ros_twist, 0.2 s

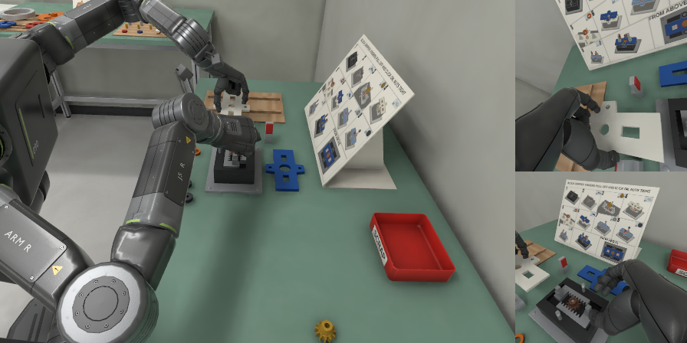R 500 -56 134, 6 58 -81, 100 0 7, 29, tips 15 25 124, 23 68 125, 6 69 125, -10 40 66, -22 39 60. L 538 180 105, -1 0 -100, -94 -33 1, 45, tips 16 -6 124, 15 -88 126, 6 -45 63, -10 -43 56, -22 -42 51. Base. Camera 378 -688 557, 22 76 -62, 97 -24 4

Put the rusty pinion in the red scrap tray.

right_twist: {linear: {x: 0.019, y: 0.072, z: 0.022}, angular: {x: -0.49, y: -0.11, z: 0.44}}
right_gripper: {position: 0.029}
right_thumb: {thumb_x: 0.000, thumb_y: 0.000, thumb_z: 0.000}
right_index: {index_x: 0.000, index_y: 0.000, index_z: 0.000}
right_middle: {middle_x: 0.000, middle_y: 0.000, middle_z: 0.000}
right_ring: {ring_x: 0.000, ring_y: 0.000, ring_z: 0.000}
right_little: {little_x: 0.000, little_y: 0.000, little_z: 0.000}
left_twist: {linear: {x: -0.004, y: -0.004, z: 0.002}, angular: {x: 0.00, y: 0.00, z: 0.00}}
left_gripper: {position: 0.030}
left_thumb: {thumb_x: 0.000, thumb_y: 0.000, thumb_z: 0.000}
left_index: {index_x: 0.000, index_y: 0.000, index_z: 0.000}
left_middle: {middle_x: 0.000, middle_y: 0.000, middle_z: 0.000}
left_ring: {ring_x: 0.000, ring_y: 0.000, ring_z: 0.000}
left_little: {little_x: 0.000, little_y: 0.000, little_z: 0.000}
cmd_vel: {linear: {x: 0.000, y: 0.000}, angular: {z: 0.00}}
